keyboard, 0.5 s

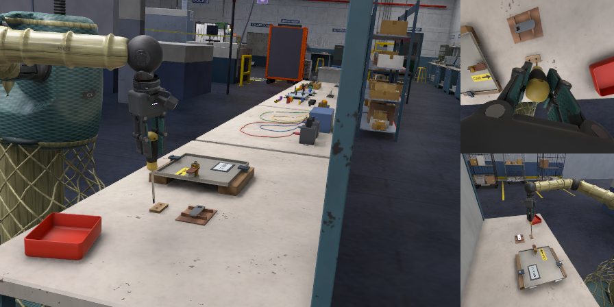R -179 281 1142, 7 98 17, -71 17 -69, 31. Camera 466, 2 24 97, 100 -7 0

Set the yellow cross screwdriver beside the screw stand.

> d4 f7 x30
